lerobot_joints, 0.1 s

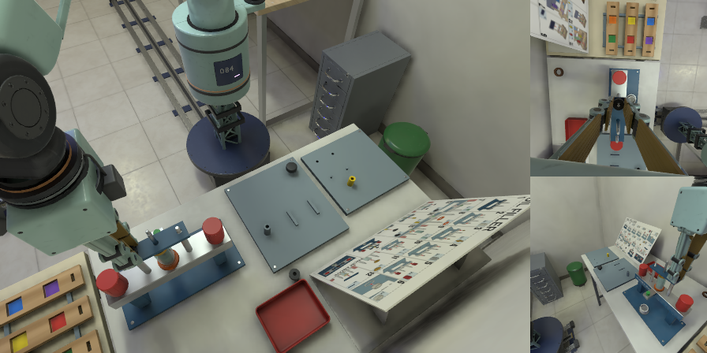R joints 33 48 64 0 69 63, 840 -525 246, 0 0 -100, -100 10 0, 25. Torso joints 153. Base. Camera 1126 -412 764, -48 28 -83, 51 86 0
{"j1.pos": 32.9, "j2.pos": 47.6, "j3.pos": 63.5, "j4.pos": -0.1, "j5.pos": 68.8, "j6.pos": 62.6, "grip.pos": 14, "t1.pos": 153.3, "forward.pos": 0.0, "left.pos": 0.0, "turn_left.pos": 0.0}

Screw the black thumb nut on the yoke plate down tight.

{"j1.pos": 33.1, "j2.pos": 47.6, "j3.pos": 63.5, "j4.pos": 0.4, "j5.pos": 68.8, "j6.pos": 81.7, "grip.pos": 9, "t1.pos": 153.3, "forward.pos": 0.0, "left.pos": 0.0, "turn_left.pos": 0.0}
